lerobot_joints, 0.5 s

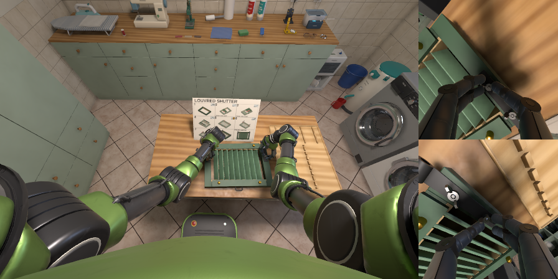R joints 21 20 57 30 -80 105, 517 -349 69, -29 -4 -96, -59 -78 21, 11, tips 0 -15 146, 12 14 147, -12 13 146. L joints -29 23 52 -31 -78 -103, 508 21 69, -28 0 -96, 69 70 -21, 11, tips 0 14 145, 12 -13 147, -12 -14 147. Torso joints 830. Base. Camera 101 0 998, 49 1 -87, 2 -100 0
{"right_j1.pos": 20.8, "right_j2.pos": 20.1, "right_j3.pos": 57.0, "right_j4.pos": 30.4, "right_j5.pos": -79.9, "right_j6.pos": 105.2, "right_grip.pos": 9, "right_thumb_x.pos": 0.0, "right_thumb_y.pos": -15.1, "right_thumb_z.pos": 145.6, "right_index_x.pos": 11.5, "right_index_y.pos": 13.9, "right_index_z.pos": 147.0, "right_middle_x.pos": -11.5, "right_middle_y.pos": 13.1, "right_middle_z.pos": 146.3, "left_j1.pos": -29.4, "left_j2.pos": 23.2, "left_j3.pos": 52.1, "left_j4.pos": -30.6, "left_j5.pos": -78.3, "left_j6.pos": -103.3, "left_grip.pos": 8, "left_thumb_x.pos": 0.0, "left_thumb_y.pos": 14.2, "left_thumb_z.pos": 145.4, "left_index_x.pos": 11.5, "left_index_y.pos": -13.3, "left_index_z.pos": 146.6, "left_middle_x.pos": -11.5, "left_middle_y.pos": -13.6, "left_middle_z.pos": 146.7, "t1.pos": 829.9, "forward.pos": 0.0, "left.pos": 0.0, "turn_left.pos": 0.0}

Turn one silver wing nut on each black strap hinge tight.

{"right_j1.pos": 22.2, "right_j2.pos": 16.1, "right_j3.pos": 62.8, "right_j4.pos": 29.5, "right_j5.pos": -68.3, "right_j6.pos": 129.0, "right_grip.pos": 8, "right_thumb_x.pos": 0.0, "right_thumb_y.pos": -13.6, "right_thumb_z.pos": 145.5, "right_index_x.pos": 11.5, "right_index_y.pos": 13.0, "right_index_z.pos": 146.0, "right_middle_x.pos": -11.5, "right_middle_y.pos": 12.6, "right_middle_z.pos": 146.4, "left_j1.pos": -30.6, "left_j2.pos": 19.1, "left_j3.pos": 58.4, "left_j4.pos": -29.9, "left_j5.pos": -66.8, "left_j6.pos": -127.4, "left_grip.pos": 9, "left_thumb_x.pos": 0.0, "left_thumb_y.pos": 14.4, "left_thumb_z.pos": 145.0, "left_index_x.pos": 11.5, "left_index_y.pos": -13.1, "left_index_z.pos": 146.8, "left_middle_x.pos": -11.5, "left_middle_y.pos": -13.1, "left_middle_z.pos": 146.8, "t1.pos": 830.0, "forward.pos": 0.0, "left.pos": 0.0, "turn_left.pos": 0.0}
